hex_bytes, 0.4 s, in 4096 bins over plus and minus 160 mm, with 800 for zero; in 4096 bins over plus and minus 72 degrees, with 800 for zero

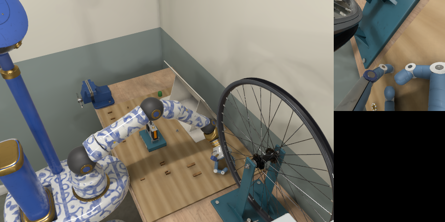R 259 1117 815, 43 65 -62, -38 76 53, 9, tips 0 -1 147, 16 10 108, -16 10 108. Base. Camera 1140, -3 66 75, 100 4 0

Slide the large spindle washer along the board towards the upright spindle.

84C9116D6800800800ECB80080E7FF800800800800800800800800800
